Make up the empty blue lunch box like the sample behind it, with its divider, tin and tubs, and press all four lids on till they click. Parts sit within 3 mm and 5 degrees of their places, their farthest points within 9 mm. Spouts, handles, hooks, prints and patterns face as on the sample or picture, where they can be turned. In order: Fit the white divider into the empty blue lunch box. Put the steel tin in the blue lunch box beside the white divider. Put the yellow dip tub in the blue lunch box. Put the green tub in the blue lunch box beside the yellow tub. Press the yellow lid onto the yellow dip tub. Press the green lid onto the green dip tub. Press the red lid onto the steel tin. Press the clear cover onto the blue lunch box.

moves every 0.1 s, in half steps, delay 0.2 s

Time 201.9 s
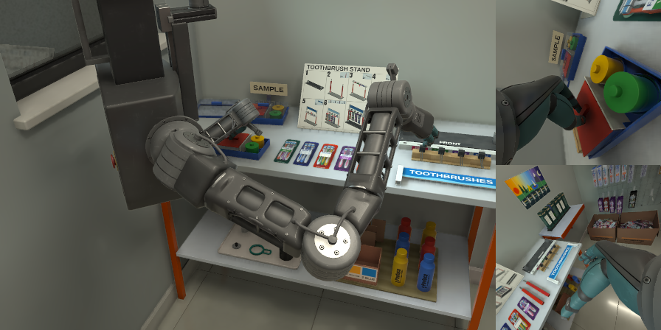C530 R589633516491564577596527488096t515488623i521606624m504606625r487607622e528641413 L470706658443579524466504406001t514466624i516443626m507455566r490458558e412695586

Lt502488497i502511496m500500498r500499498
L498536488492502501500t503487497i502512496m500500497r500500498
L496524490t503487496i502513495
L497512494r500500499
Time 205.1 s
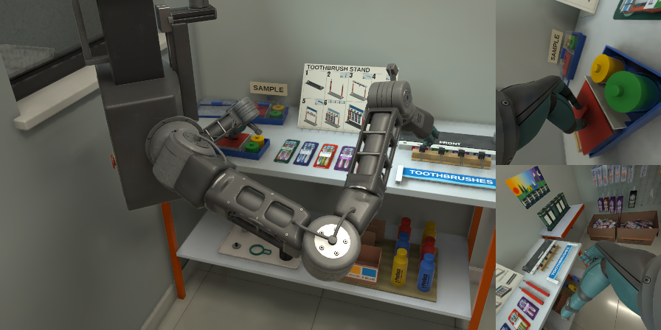C530 R589633516491564576596527488096t515488623i521606624m504606625r487607622e528641413 L470704658443579522466502406010t515472624i515435625m506457573r490460566e412695588

L483468578500494500500m500500501
L478484599500494498500
L474494610500494498500e511480553
L474498612500494498500e510476557
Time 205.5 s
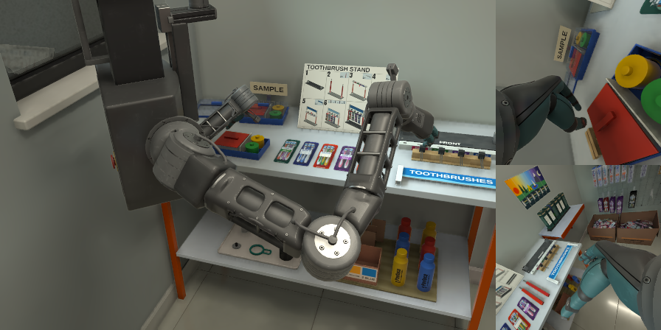C530 R589633516491564577596527488096t515488623i521606624m504606625r487607622e528641413 L468697669442579520469502405008t515470624i515437625m507457574r490460566e415694593

L474498612500494498500
L474498612500494498500
L474498612500494498500
L474498612500494498500
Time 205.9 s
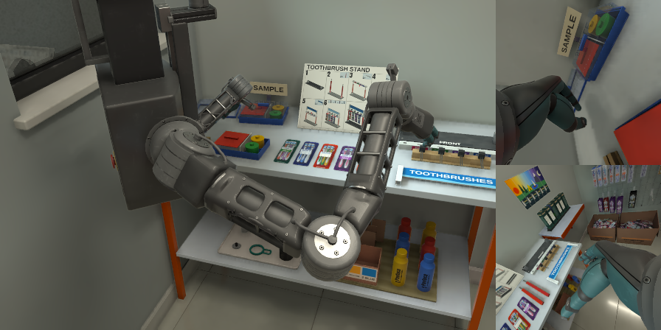C530 R589633516491564577596527488096t515488623i521606624m504606625r487607622e528641413 L462697692442580517474501403008t515470624i515437625m507457574r490460566e418689605

L474496614500494498500
L474496614500494498500
L476496613500494498500
L476498611500494498500
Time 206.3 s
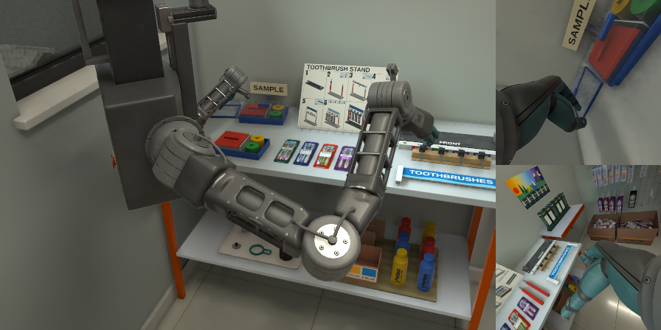C530 R589633516491564577596527488096t515488623i521606624m504606625r487607622e528641413 L456696715442581513479500402008t515470624i515437625m507457574r490460566e423682617

L476500610502494498500
L477504607502494498500
L482514586
L489526555502498500500
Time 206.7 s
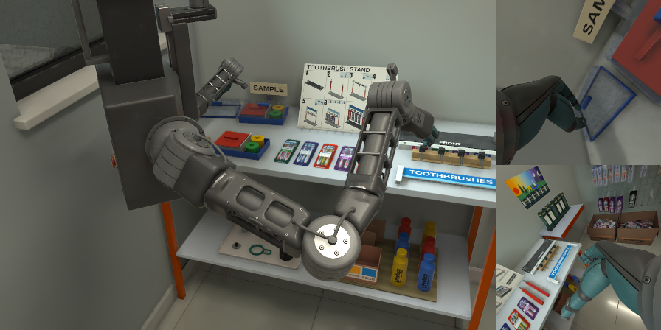C530 R589633516491564577596527488096t515488623i521606624m504606625r487607622e528641413 L451696738443582509484500401008t515470624i515437625m507457574r490460566e430669630

L494528523
L499518506
hold
L502500502500500500500
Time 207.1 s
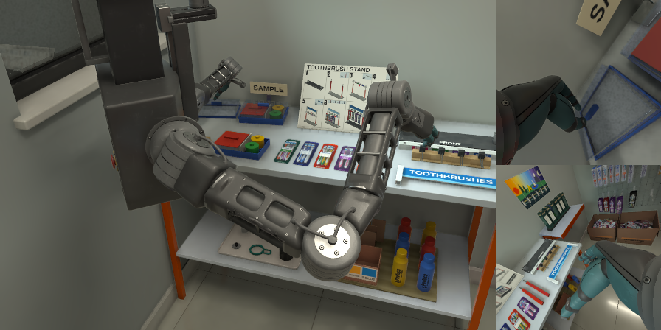C530 R589633516491564577596527488096t515488623i521606624m504606625r487607622e528641413 L449700748443582508486500401008t515470624i515437625m507457574r490460566e435658637

hold
hold
hold
L500512502t500503500i500497500
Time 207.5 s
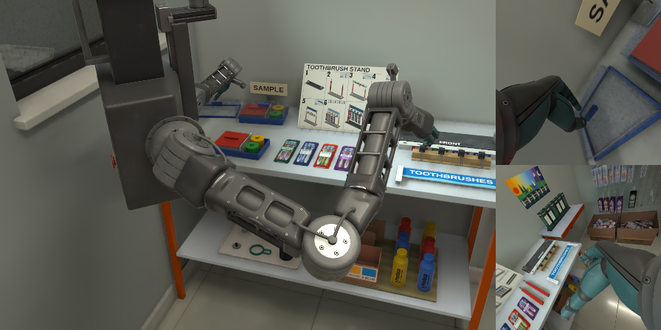C530 R589633516491564577596527488096t515488623i521606624m504606625r487607622e528641413 L449701748443582508486500401008t515470624i515437625m507457574r490460566e435657637

L500526502
L500530502
L500526500
L500516500
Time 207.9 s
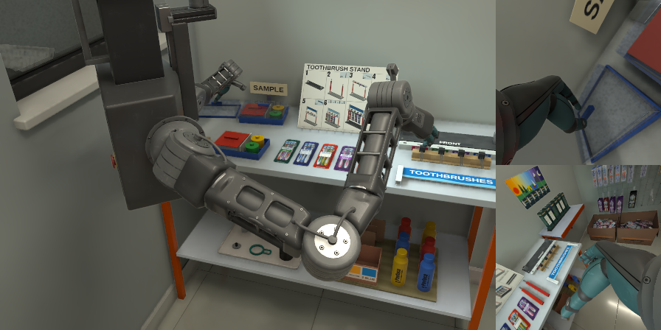C530 R589633516491564577596527488096t515488623i521606624m504606625r487607622e528641413 L449704748443582508486500401011t515472624i515435625m507457574r490460566e436657638

hold
L500502500
hold
Lt500494500i500505500
hold
Li500505500
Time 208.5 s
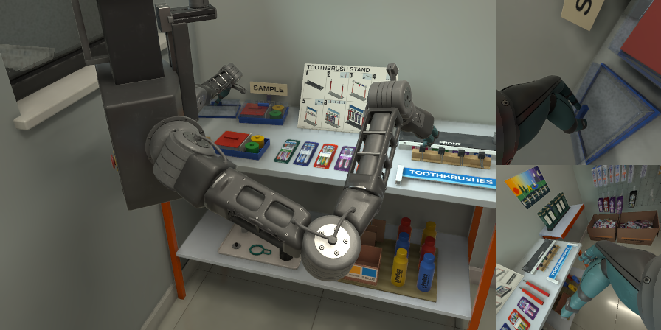C530 R589633516491564577596527488096t515488623i521606624m504606625r487607622e528641413 L449707748443582508486500401012t515473624i515434625m507457574r490460566e437656638

Lt500496500i501505500
Lt500496500i501505500
Lt500496500i501506500
Lt500497499i500504499
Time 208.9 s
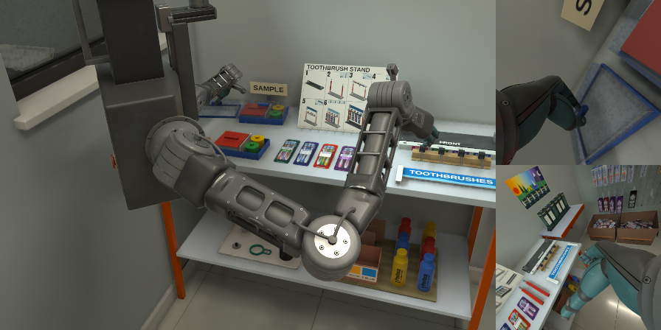C530 R589633516491564577596527488096t515488623i521606624m504606625r487607622e528641413 L449707749443582508486500401003t515466624i516440626m507457574r490460566e437656638

Lt500492497i501509496m500500498r500500498
Lt501487496i502512495m500500497r500500497
Lt501492497i501507497m500500497r500500497
Lt501494498i501505498m500500497r500500497
